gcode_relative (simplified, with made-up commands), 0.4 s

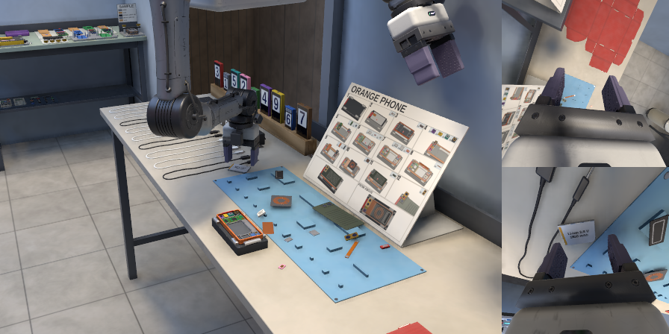R -34 16 41, 0 0 -100, 86 51 0, 68. L 623 -116 442, 56 0 -83, -1 -100 -1, 63. Base. Camera 1060 -900 645, -69 60 -41, 66 75 0

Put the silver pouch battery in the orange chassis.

T1 G91 G1 X-15.7 Y12.4 Z-3.9 A0.2 B0.3 C-2.1 S68.3
